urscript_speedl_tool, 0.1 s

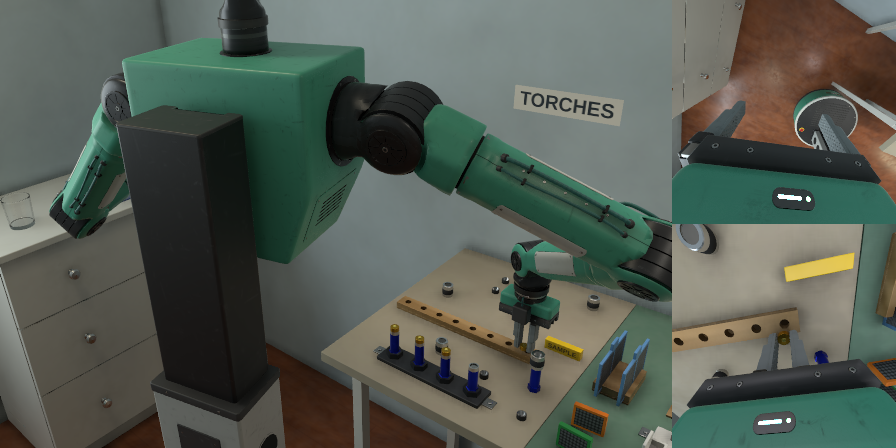R 372 835 1096, 0 100 0, 75 0 -66, 18. L -390 668 1564, 0 100 0, 89 0 -45, 110. Base. Camera 1661, -2 44 90, 100 4 0

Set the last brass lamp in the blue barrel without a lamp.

speedl(in_tool([-0.203, -0.028, -0.085, 0.00, 0.00, 0.00]), a=5) # right
rq_move(226) # right
speedl(in_tool([0.000, 0.000, 0.000, 0.00, 0.00, 0.00]), a=5) # left
rq_move(0) # left
set_base([0.000, 0.000, 0.00])
